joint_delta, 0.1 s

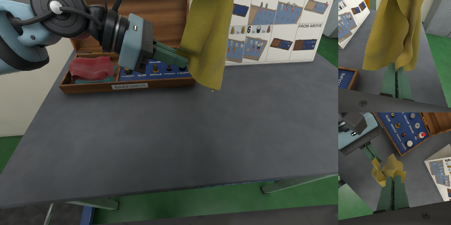R joints 158 16 -74 76 -77 115 -7, 517 -78 342, 24 0 -97, 93 -30 23, 3. L joints 131 35 -85 106 -56 37 -32, 504 -50 176, 1 -90 -44, -100 0 -2, 2. Torso joints 262. Base. Head -4 53. Camera 231 -5 354, 60 -4 -80, -7 -100 0

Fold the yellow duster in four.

R499507495508502496567503 L530512494500497535516499
